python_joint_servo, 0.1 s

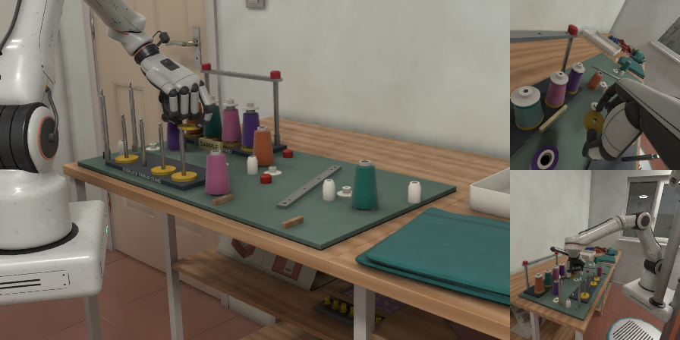R joints -71 30 87 -65 93 103, 383 513 95, 9 9 -99, 72 -70 0, 29, tips 23 31 156, 23 100 157, 9 64 89, -14 61 80, -31 60 73. Torso joints 424. Base. Camera 281 -1173 466, 15 95 -28, 99 -17 -3
arm.servo_j([-1.248, 0.524, 1.513, -1.133, 1.626, 1.801])
arm.gripper.move(0.029)
arm.move_thumb(0.023, 0.031, 0.156)
arm.move_index(0.023, 0.100, 0.157)
arm.move_middle(0.009, 0.064, 0.089)
arm.move_ring(-0.014, 0.061, 0.080)
arm.move_little(-0.031, 0.060, 0.073)
torso.move(0.424)
base.move(0.000, 0.000, 0.000)

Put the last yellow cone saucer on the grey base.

arm.servo_j([-1.263, 0.541, 1.434, -1.152, 1.873, 1.827])
arm.gripper.move(0.014)
arm.move_thumb(0.024, 0.040, 0.153)
arm.move_index(0.025, 0.092, 0.154)
arm.move_ring(-0.014, 0.060, 0.080)
arm.move_little(-0.030, 0.060, 0.072)
